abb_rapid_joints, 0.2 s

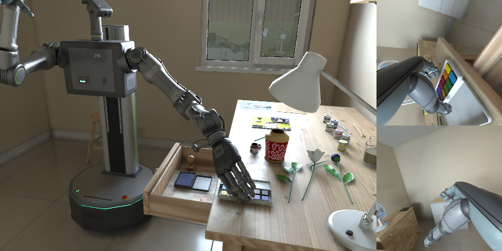R joints 85 4 103 17 -99 66, 692 71 1315, 41 75 -53, 89 -20 40, 114, tips 18 -13 147, 25 124 148, 5 125 149, -15 125 145, -33 123 122. L joints 40 53 49 20 -50 -29, 741 855 776, 0 68 -73, -100 0 0, 91, tips 18 -2 148, 25 -110 149, 5 -110 149, -15 -111 145, -33 -112 128. Torso joints 553. Camera 1535 852 1266, -92 -21 -34, -22 97 1
T_ROB_R: MoveAbsJ [84.8,4.1,102.9,17.3,-99.2,65.7], vmax, fine, tool0;
T_ROB_R: g_MoveTo 114.2;
T_ROB_R: Set_thumb [17.7,-12.7,147.0];
T_ROB_R: Set_index [25.1,124.1,148.4];
T_ROB_R: Set_middle [4.7,124.6,149.1];
T_ROB_R: Set_ring [-14.9,125.1,144.7];
T_ROB_R: Set_little [-33.4,122.9,122.4];
T_ROB_L: MoveAbsJ [39.5,53.4,48.6,20.4,-49.8,-29.3], vmax, fine, tool0;
T_ROB_L: g_MoveTo 90.7;
T_ROB_L: Set_thumb [18.1,-1.5,147.7];
T_ROB_L: Set_index [24.9,-110.0,148.6];
T_ROB_L: Set_middle [4.9,-109.9,149.1];
T_ROB_L: Set_ring [-14.8,-110.5,144.7];
T_ROB_L: Set_little [-32.6,-112.0,127.6];
Set_torso [553.4];

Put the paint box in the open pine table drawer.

T_ROB_L: MoveAbsJ [39.6,53.0,47.5,20.2,-48.7,-29.4], vmax, fine, tool0;
T_ROB_L: g_MoveTo 90.5;
T_ROB_L: Set_thumb [18.2,-1.4,147.7];
T_ROB_L: Set_index [24.9,-110.4,148.6];
T_ROB_L: Set_middle [4.8,-110.1,149.0];
T_ROB_L: Set_ring [-14.8,-110.4,144.7];
T_ROB_L: Set_little [-33.4,-111.6,127.6];
